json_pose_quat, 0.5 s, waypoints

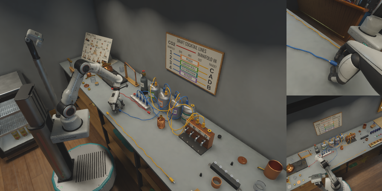R 472 147 808, 24 -22 -95, -70 -71 -1, 18, tips 24 39 155, 24 94 157, 9 62 105, -14 57 94, -30 55 84. Base. Camera 492 -1254 2029, 12 78 -61, 98 -19 -6
{"arm": {"position": [0.472, 0.147, 0.808], "rotation": [0.060, 0.913, -0.374, 0.154], "gripper": 0.018, "thumb": [0.024, 0.039, 0.155], "index": [0.024, 0.094, 0.157], "middle": [0.009, 0.062, 0.105], "ring": [-0.014, 0.057, 0.094], "little": [-0.030, 0.055, 0.084]}, "base": [0.000, 0.000, 0.000]}

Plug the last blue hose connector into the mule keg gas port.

{"arm": {"position": [0.472, 0.146, 0.862], "rotation": [0.038, 0.919, -0.379, 0.098], "index": [0.025, 0.094, 0.157]}}
